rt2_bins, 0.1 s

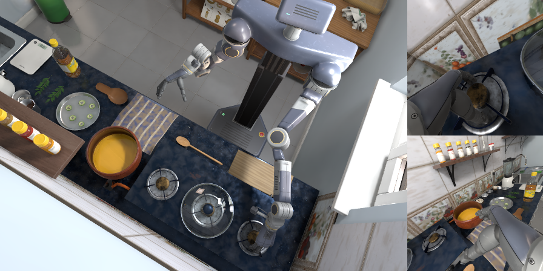R 426 -338 334, 70 31 -64, 45 -89 6, 96, tips 15 -12 123, 21 106 124, 4 106 125, -13 107 122, -28 104 102. L 755 304 118, 4 -8 -100, -98 -22 -3, 87, tips 15 5 125, 24 -97 126, 6 -97 125, -10 -40 66, -21 -39 60. Base. Camera 895 3 1386, -34 -11 -93, -48 87 7

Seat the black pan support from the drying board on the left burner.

0 128 128 128 128 128 128 0 128 128 128 128 128 128 128 128 128 128 128 128 128 128 128 128 128 128 128 128 128 101 128 115 128 128 134 128 128 134 128 128 128 127 128 128 127 128 128 128
